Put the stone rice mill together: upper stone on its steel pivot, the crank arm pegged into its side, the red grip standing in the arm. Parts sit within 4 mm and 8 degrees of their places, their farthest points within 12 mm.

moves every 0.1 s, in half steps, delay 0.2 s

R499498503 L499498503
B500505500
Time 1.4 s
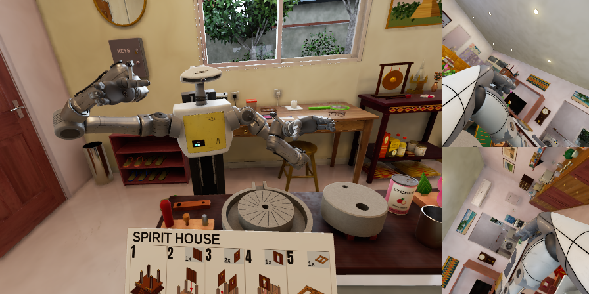C524 R436515393568484429428505430104t509490633i525612635m507613635r489613631e343555456 L576567423482495402409540514104t509510633i525388635m507387635r489387631e601646518

B500517500
B500532500
B500545500
B500554500
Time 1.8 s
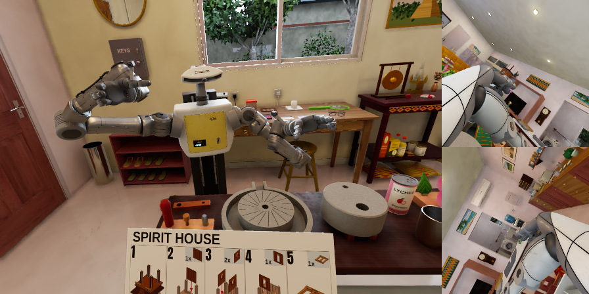C524 R443516394568484429429505430104t509490633i525612635m507613635r489613631e350555457 L583567425482495402410540514104t509510633i525388635m507387635r489387631e608646519

B500556500
B500552500
B500542500
B500529501
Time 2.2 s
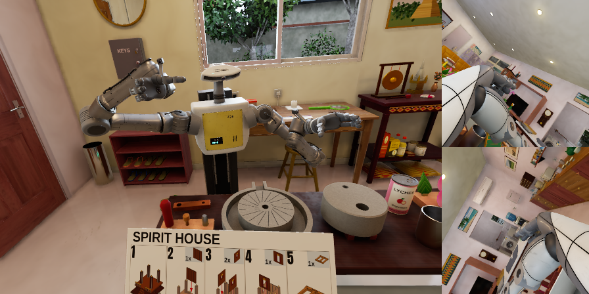C524 R468515399568484429428504430104t509490633i525612635m507613635r489613631e372555462 L608567429482495402409540514104t509510633i525388635m507387635r489387631e630646523

B500513501
hold
hold
hold
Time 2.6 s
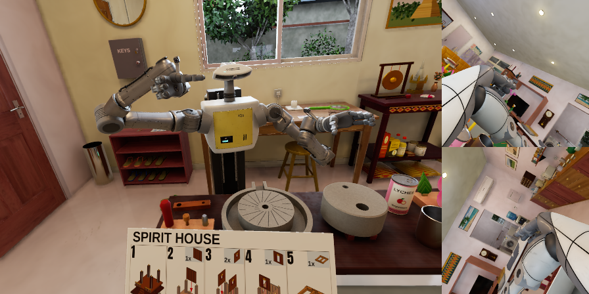C524 R473515400568484429428505430104t509490633i525612635m507613635r489613631e379555463 L613567430482495402409540514104t509510633i525388635m507387635r489387631e638646524

hold
hold
hold
L499498503
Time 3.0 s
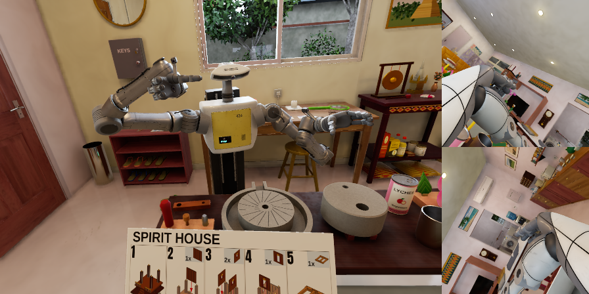C524 R473515400569484429429505430104t509490633i525612635m507613635r489613631e379555463 L613567430483495402409540514104t509510633i525388635m507387635r489387631e638646525

hold
hold
hold
hold
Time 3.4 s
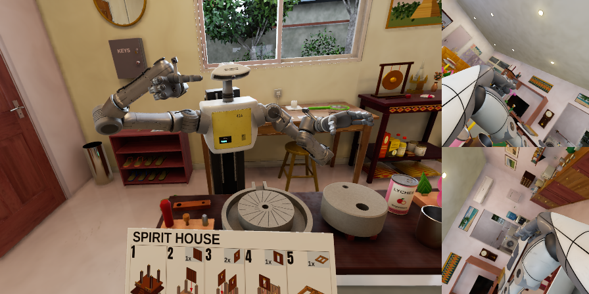C524 R472515400568484429429505430104t509490633i525612635m507613635r489613631e380555463 L612567430483495402409540514104t509510633i525388635m507387635r489387631e638646525

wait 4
Li499500500m500504500
Li497500500m499525496r499517501
Li494500500m499554477r499546491
Li493500500m500555459r500565460
Lm501532456r501546444
Lm501511474r502518455
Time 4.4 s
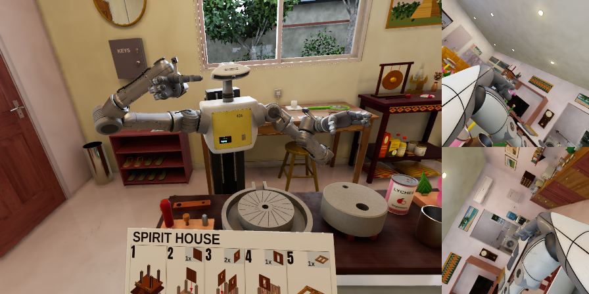C524 R472515400568484429429505430104t509490633i525612635m507613635r489613631e379555463 L612567430483495402409540514084t509510633i520388635m506433620r488425626e638646525

Lm501503490
Lm500501494r500500494
Lt500497501i499501501
R493504505501500502500 L487504499502504499500t501494501i500505501
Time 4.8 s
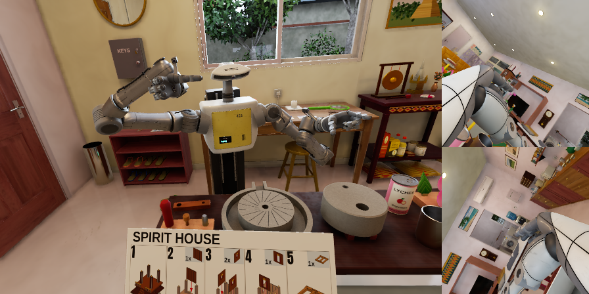C524 R472515400568484429429505430104t509490633i525612635m507613635r489613631e379555463 L612567430483495402409540514073t509510633i517389635m507453583r489457572e638646525

R485512506504498505500 L471510493505508496500t502491501i500508501
R472522510508498508500 L446518486509516492500t502490500i500509500e504488489
R460532513509498511500 L423526479515524489500t502491500i500510500e508482483
R452542514512496517500 L411532475519528488500t502491500i500510500e509480475
